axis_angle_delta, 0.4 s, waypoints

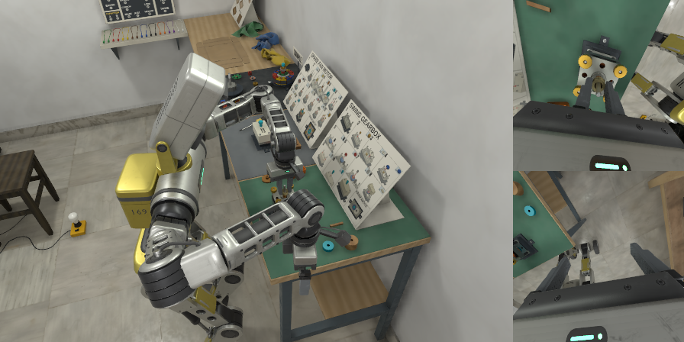R 380 -309 292, 0 0 -100, 0 -100 0, 110. L 364 102 143, 0 0 -100, -96 -28 0, 23. Base. Camera 309 -805 1055, -3 74 -67, 100 0 -5

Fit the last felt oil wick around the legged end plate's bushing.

right position: 0.1 0.0 0.0
left position: 0.0 0.0 -0.9; rotation: 0.88 -0.08 -0.47 0.7; gripper: 2.1
base: 0.0 0.0 -0.1
